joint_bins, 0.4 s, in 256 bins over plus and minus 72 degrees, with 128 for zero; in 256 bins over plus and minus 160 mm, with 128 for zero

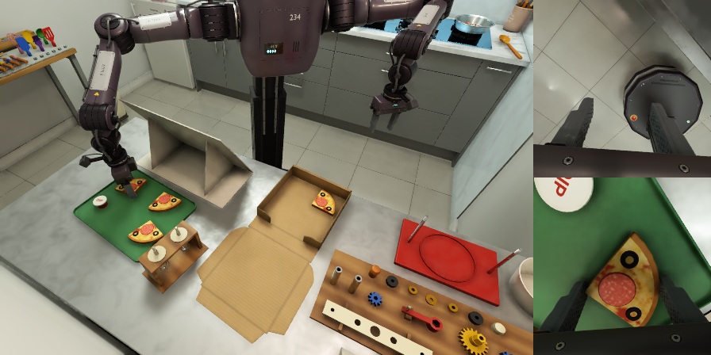R joints 107 87 -134 80 -63 6 -17, 361 -587 18, 1 0 -100, -98 -20 -1, 76. L joints 119 71 -122 124 -81 5 -40, 380 306 152, 0 0 -100, 0 -100 0, 60. Torso joints 791. Base. Camera 1080 -260 750, -67 14 -73, 21 98 0

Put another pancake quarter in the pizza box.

128 127 128 128 128 128 129 166 128 128 128 128 128 128 128 138 128 128 128 128
